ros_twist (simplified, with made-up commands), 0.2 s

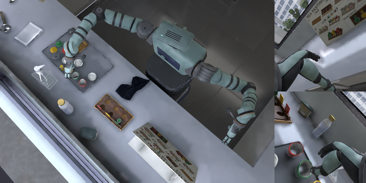R 611 -409 102, 0 1 -100, 95 31 0, 41, tips 13 13 104, 17 66 105, 3 66 105. L 253 563 145, 0 -1 -100, -94 -34 0, 81, tips 13 10 103, 18 -89 104, 3 -89 105. Base. Camera 781 306 1479, -26 -22 -94, -68 73 2

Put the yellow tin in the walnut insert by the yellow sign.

right_twist: {linear: {x: 0.006, y: -0.241, z: 0.007}, angular: {x: 0.03, y: 0.01, z: -0.81}}
right_gripper: {position: 0.041}
right_thumb: {thumb_x: 0.000, thumb_y: 0.000, thumb_z: 0.000}
right_index: {index_x: 0.000, index_y: 0.000, index_z: 0.000}
right_middle: {middle_x: 0.000, middle_y: 0.000, middle_z: 0.000}
left_twist: {linear: {x: 0.000, y: 0.000, z: 0.000}, angular: {x: 0.00, y: 0.00, z: 0.00}}
left_gripper: {position: 0.081}
left_thumb: {thumb_x: 0.000, thumb_y: 0.000, thumb_z: 0.000}
left_index: {index_x: 0.000, index_y: 0.000, index_z: 0.000}
left_middle: {middle_x: 0.000, middle_y: 0.000, middle_z: 0.000}
cmd_vel: {linear: {x: 0.000, y: 0.000}, angular: {z: 0.00}}
